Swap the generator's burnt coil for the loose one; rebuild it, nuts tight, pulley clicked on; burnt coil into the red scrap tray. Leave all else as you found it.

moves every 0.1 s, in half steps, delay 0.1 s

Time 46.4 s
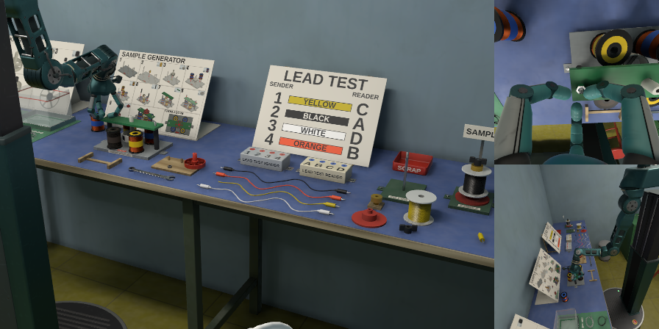C523 R369673766500600500550500413023t500482636i520512638m484509636e347613695

R517502533i495497498
R524502506i496498499
R514498482i499499500
R505496472m501499500
R500498479
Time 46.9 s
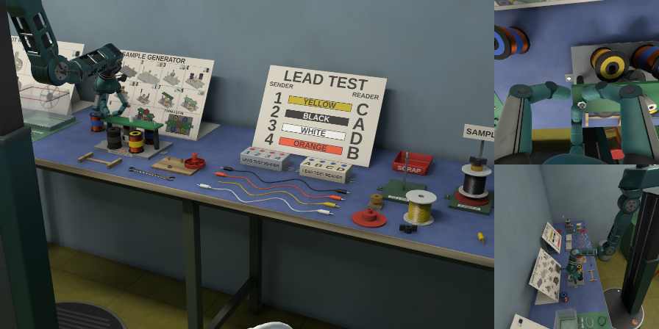C523 R372673770500600500550500414021t500481636i516509636m483510637e348613697

hold
hold
R497502503
hold
hold
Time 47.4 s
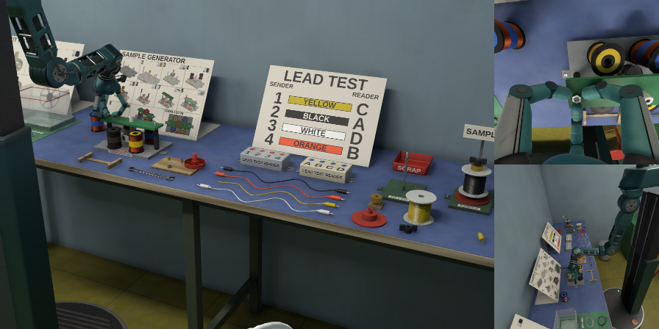C523 R372673768500600500550500414021t500481636i516509636m484509636e348613696

hold
hold
R502502499
hold
R500500500
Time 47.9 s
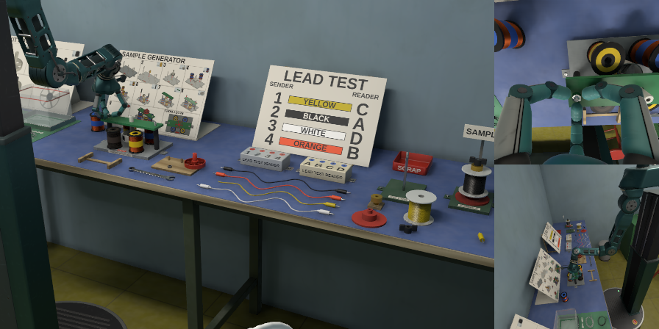C523 R372673768500600500550500414021t500481636i516509636m484509636e348613696

hold
hold
hold
R507500510
R514500519
